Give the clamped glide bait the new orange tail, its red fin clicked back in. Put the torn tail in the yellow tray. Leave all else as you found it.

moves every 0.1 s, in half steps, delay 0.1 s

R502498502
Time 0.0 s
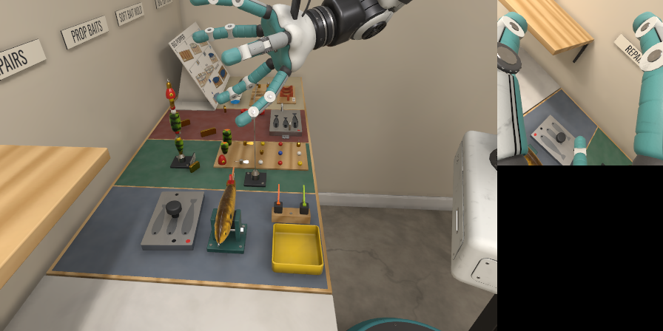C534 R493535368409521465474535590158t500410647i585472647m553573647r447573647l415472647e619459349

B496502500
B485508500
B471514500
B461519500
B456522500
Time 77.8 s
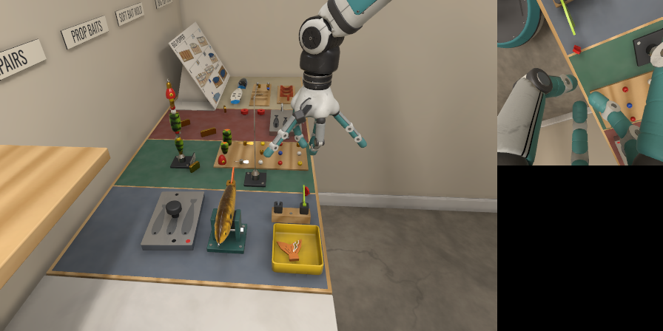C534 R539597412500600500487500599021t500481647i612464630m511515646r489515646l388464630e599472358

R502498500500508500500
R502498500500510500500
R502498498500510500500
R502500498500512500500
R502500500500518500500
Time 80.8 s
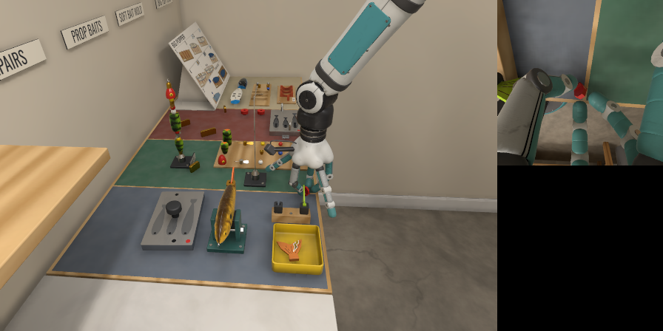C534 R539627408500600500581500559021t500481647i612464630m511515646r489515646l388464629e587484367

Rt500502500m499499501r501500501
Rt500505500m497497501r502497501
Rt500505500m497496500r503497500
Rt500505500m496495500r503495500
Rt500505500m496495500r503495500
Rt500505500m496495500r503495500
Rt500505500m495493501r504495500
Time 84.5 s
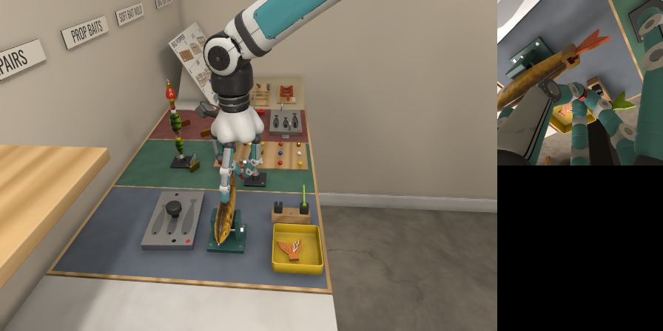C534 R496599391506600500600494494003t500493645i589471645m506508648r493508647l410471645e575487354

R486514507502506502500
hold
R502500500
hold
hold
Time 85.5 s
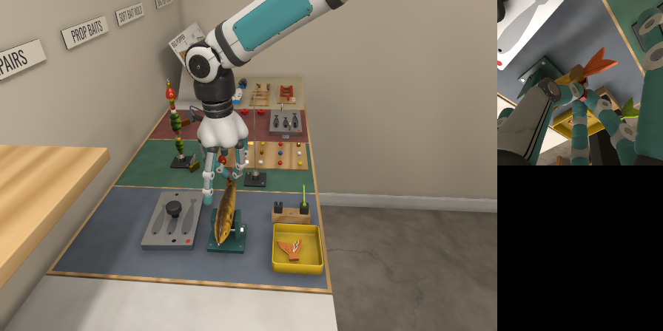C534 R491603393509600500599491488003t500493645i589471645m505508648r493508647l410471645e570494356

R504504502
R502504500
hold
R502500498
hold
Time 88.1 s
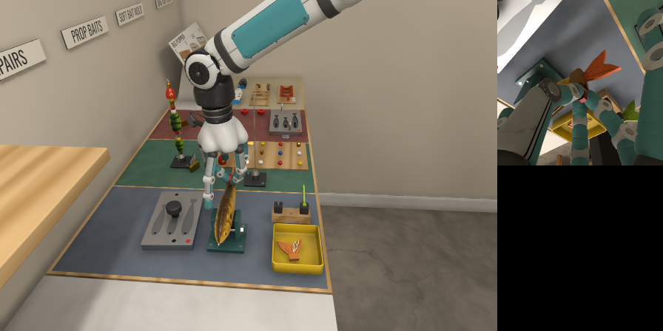C534 R491606393509600499599491487003t500493645i589471645m505509647r493509647l410471645e568497357

R506500500
R506496500
hold
hold
Rt500508495m494491494r506492494
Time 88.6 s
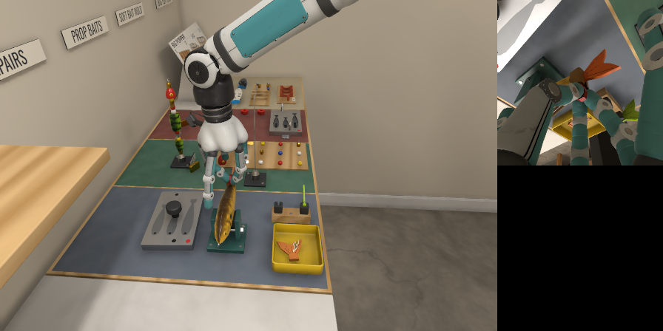C534 R491605393510600499599490487003t500493646i589471645m505508648r493509647l410471645e568496356

R504498502t500503498m498497498r502497498
Rt500500499m500501500r500501500
R504496502t500499500r500501500
R504484500m501501500r500501500
R504468498
R515460489502500502500t500498499m501502499r499502499
R527456477502500504500t500493499i508497496m504505499r497505499l492498496
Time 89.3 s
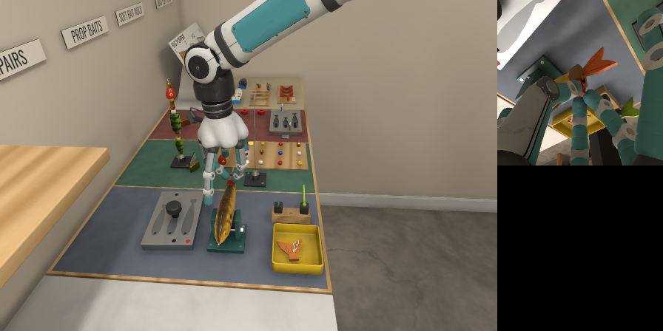C534 R492602393510600499599490487007t500490646i589471645m507510648r492510648l410471645e569494356

R544446462504500506500t500490500i515495491m505507499r495507499l487496492
R557436453505500510500t500488501i515495490m506509500r494509500l483494488
R563430449505500510500t500488501i513496491m507509500r494509500
R563428449503500510500t500488501i509497493m507509500r494509500l491497493
R559432449503500510500t500489500i507498494m507509500r493509500
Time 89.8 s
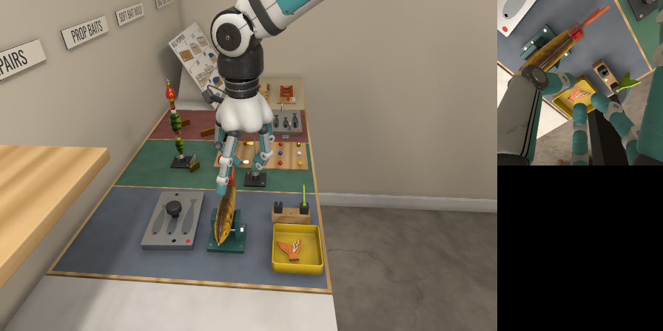C534 R503587382502600503599498487031t500476646i605466635m513519647r486519646l395466635e585476347

R555436453504500508500t500489500m507510500r493510500l496499497
R544450464504500506500t500489500m507510500r493510500l497499497
R529468476502500504500t500489500m507510500r493510500
R515484487t500489500m507509500r493509500
Rt500489500m507509500r493509500
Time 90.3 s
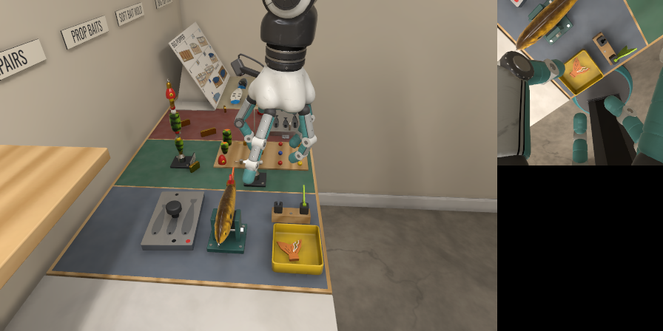C534 R515573371494600506599507487066t500458647i612464629m524533647r476533646l388464630e605464337

Rt500489500m507509500r493509500
Rt500489500m507510500r493510500l500500501
Rt500489500m507510500r493510500
Rt500489500m507510500r493510500l500500501
Rt500489500m507509500r493509500
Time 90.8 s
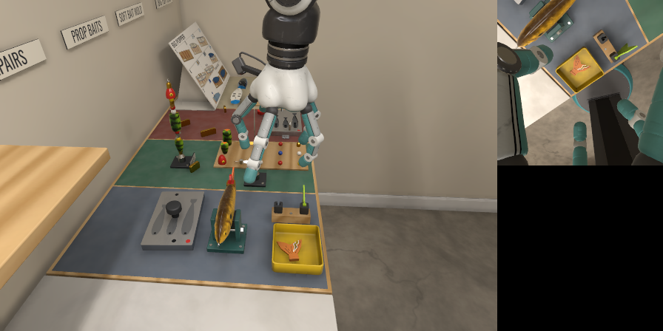C534 R516572371495600506599506487101t500441647i612464629m534547647r466547647l387463629e605464337

Rt500489500m506509500r493509500
Rt500489500m506509500r493509500l499500498
Rt500490500m507509500r494509500
Rt500490500m507509500r494509500l497499497
Rt500490500m507509500r494509500
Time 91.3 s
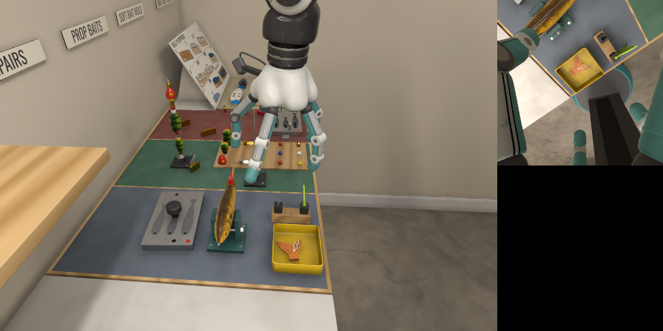C534 R516572371495600506599506487137t500423647i612464629m544561647r455562647l390464632e605464337

Rt500490500m506509500r494508500
Rt500494500
Rm501502500
hold
hold
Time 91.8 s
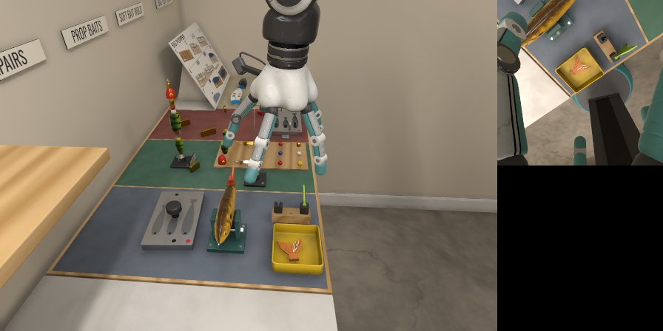C534 R516572371495600506599506487158t500410647i612464629m553573647r447573647l388464630e605464337

hold
hold
hold
hold
hold
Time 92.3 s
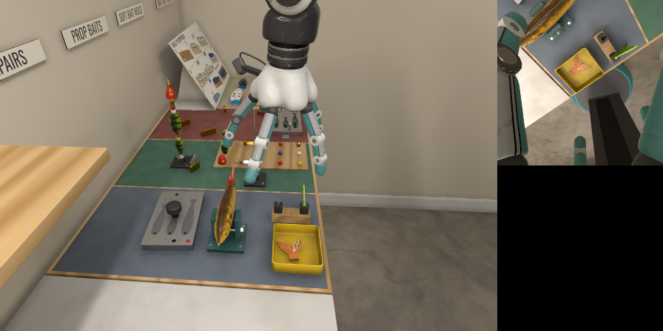C534 R516572371495600506599506487158t500410647i612464629m553573647r447573647l388464630e605464337

hold
hold
hold
hold
hold
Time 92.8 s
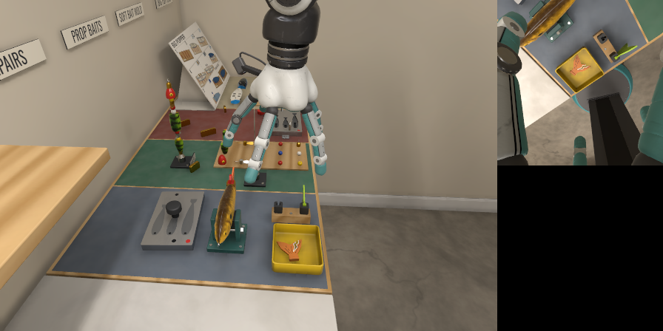C534 R516572371495600506599506487158t500410647i612464629m553573647r447573647l388464630e605464337

done
